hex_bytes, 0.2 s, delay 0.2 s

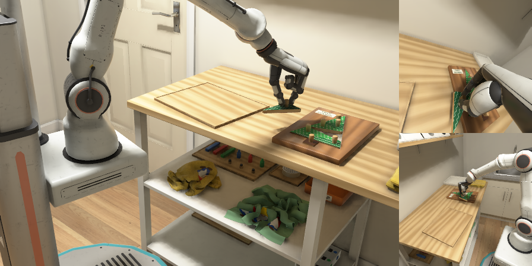R 294 537 1346, 5 100 2, 98 -6 16, 1, tips 21 50 176, 22 82 178, 9 64 89, -15 60 80, -31 59 73. Camera 639, 1 44 90, 100 -1 0

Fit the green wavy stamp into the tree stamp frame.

6DDA028217E77BAB2AFFF800800800800800800800800800800800800800800800
